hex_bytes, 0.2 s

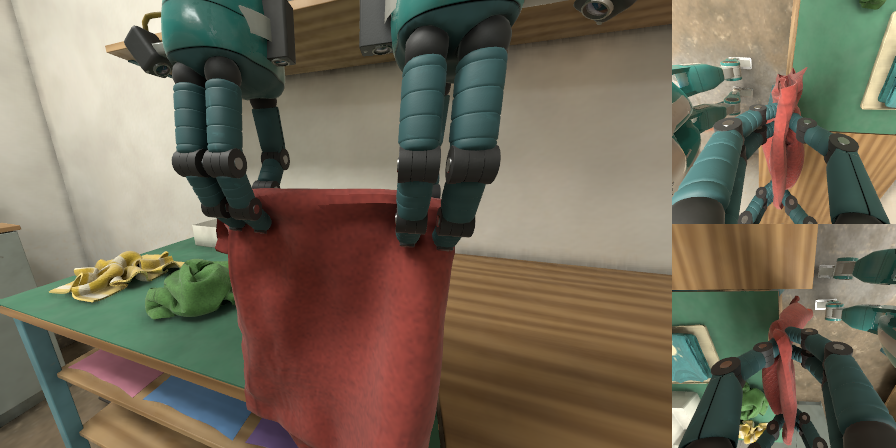R 61 35 148, 2 100 5, -26 5 -96, 0, tips 0 -8 144, 12 8 147, -12 9 147. L -68 34 184, 1 100 5, 26 -5 97, 3, tips 0 11 145, 12 -9 147, -12 -9 147. Base. Head 18 14. Camera 285, 0 25 97, 100 0 0

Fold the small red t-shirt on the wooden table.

800800800800800800FFF800800800800800800800800800800800800800800800FFF800800800800800800800800800801683800800800
